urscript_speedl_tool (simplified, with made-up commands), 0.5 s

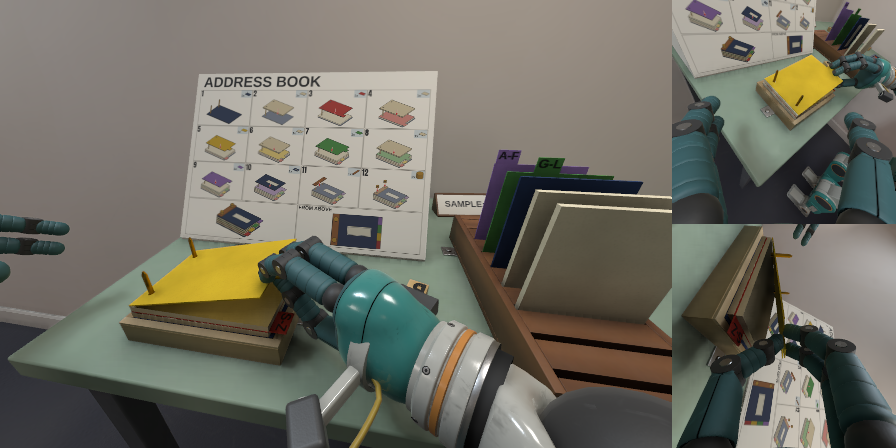R -51 156 199, -73 8 68, -15 -99 -3, 0, tips 0 -7 145, 12 6 146, -12 6 146. L -284 126 198, 79 44 44, 57 -26 -77, 126, tips 0 75 145, 12 -74 147, -12 -74 147. Base. Head 6 27. Camera 232, 0 45 89, 100 0 0

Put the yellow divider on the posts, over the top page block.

right: speedl(in_tool([0.002, -0.014, 0.003, 0.55, -0.01, 0.00]), a=5)
right: rq_move(233)
right: set_thumb([0.000, -0.034, 0.007])
right: set_index([0.000, 0.027, 0.005])
right: set_middle([0.000, 0.033, 0.006])
left: speedl(in_tool([0.000, 0.000, 0.000, 0.00, 0.00, 0.00]), a=5)
left: rq_move(0)
left: set_thumb([0.000, 0.000, 0.000])
left: set_index([0.000, 0.000, 0.000])
left: set_middle([0.000, 0.000, 0.000])
set_base([0.000, 0.000, 0.000])
set_head([0.00, 0.00])
